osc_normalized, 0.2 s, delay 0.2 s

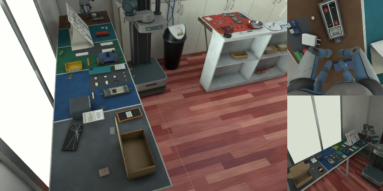R -279 -558 76, 1 1 -100, 45 -89 -1, 34, tips 0 -26 157, 26 0 158, 0 27 157, -27 0 157. Base. Camera 1876 -621 933, -67 21 -71, 31 95 0

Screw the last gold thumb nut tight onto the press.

[-0.026, -0.002, -0.027, -0.003, -0.002, 0.034, 0.57, 0.000, 0.000, 0.000, 0.000, 0.000, 0.000, 0.000, 0.000, 0.000, 0.000, 0.000, 0.000, 0.000, 0.000, 0.000]
